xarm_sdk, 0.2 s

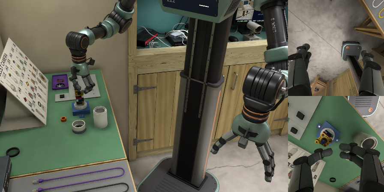R 356 -363 968, 0 -1 -100, -3 100 -1, 15, tips 0 -17 129, 12 15 131, -12 16 131. L 489 382 1089, 0 0 -100, 0 -100 0, 126, tips 0 75 145, 12 -74 147, -12 -74 147. Base. Camera 1090 475 1627, -70 -48 -53, -58 82 3
right.set_servo_cartesian([356.5, -363.0, 968.1, -179.3, 0.0, -178.2])
right.set_gripper_position(101)
right.move_thumb(0.0, -16.6, 129.3)
right.move_index(11.5, 15.2, 130.7)
right.move_middle(-11.5, 15.9, 131.0)
left.set_servo_cartesian([489.3, 382.0, 1088.7, 180.0, 0.1, 0.0])
left.set_gripper_position(850)
left.move_thumb(0.0, 75.1, 145.4)
left.move_index(11.5, -74.1, 146.5)
left.move_middle(-11.5, -74.1, 146.5)
base.move(0.0, 0.0, 0.0)

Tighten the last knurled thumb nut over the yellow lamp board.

right.set_servo_cartesian([360.5, -360.2, 971.3, -179.8, -0.3, -151.7])
right.set_gripper_position(102)
right.move_thumb(0.0, -16.5, 129.3)
right.move_index(11.5, 15.6, 130.0)
right.move_middle(-11.5, 16.0, 130.9)
left.set_servo_cartesian([489.5, 382.0, 1088.6, 179.9, 0.1, 0.0])
base.move(-0.1, 0.1, 0.0)
